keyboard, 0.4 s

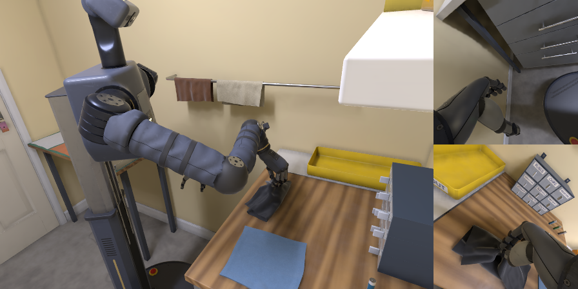R 174 562 807, -8 99 8, 86 11 -50, 0, tips 15 44 122, 21 54 125, 4 54 124, -13 51 121, -28 53 109. L -187 766 1083, -26 97 -2, -96 -26 -6, 85, tips 15 3 125, 21 -97 125, 4 -96 125, -13 -97 122, -27 -95 107. Base. Camera 768, -4 44 90, 100 8 0

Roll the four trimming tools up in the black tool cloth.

R> d23 r8 s14 i4 j3 index 0 -1 -1 little 0 -2 0 L> x1
